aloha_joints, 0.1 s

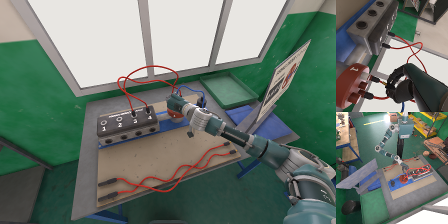R joints 47 43 -66 106 -2 -27 -11, 647 -45 219, 94 -9 -32, 13 99 9, 13, tips 15 33 125, 24 61 126, 6 61 126, -10 43 56, -22 42 51. Torso joints 781. Base. Camera 133 -4 681, 67 0 -74, -1 -100 0
[0.826, 0.752, -1.147, 1.844, -0.040, -0.464, -0.186, 0.14, 0.015, 0.033, 0.125, 0.024, 0.061, 0.126, 0.006, 0.061, 0.126, -0.010, 0.043, 0.056, -0.022, 0.042, 0.051, 0.781, 0.000, 0.000, 0.000]

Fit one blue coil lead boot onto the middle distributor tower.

[0.841, 0.763, -1.161, 1.732, -0.098, -0.288, -0.242, 0.00, 0.017, 0.053, 0.118, 0.022, 0.049, 0.122, 0.006, 0.053, 0.122, -0.010, 0.044, 0.055, -0.022, 0.042, 0.051, 0.781, 0.000, 0.000, 0.000]
